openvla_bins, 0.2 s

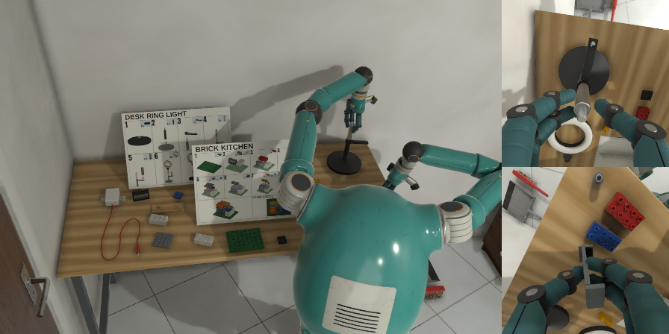R 507 99 1877, -19 64 74, -69 45 -57, 0, tips 0 -8 145, 12 8 146, -12 8 146. L 408 -163 2025, -4 75 66, 23 65 -72, 21, tips 0 19 146, 12 -19 147, -12 -18 147. Base. Camera 1416, 3 -75 -67

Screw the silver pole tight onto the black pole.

128 128 128 128 128 128 0 128 128 128 128 128 128 128 128 128 129 127 128 131 66 72 43 128 128 128 128 128 128 128 128 128 128 128 128
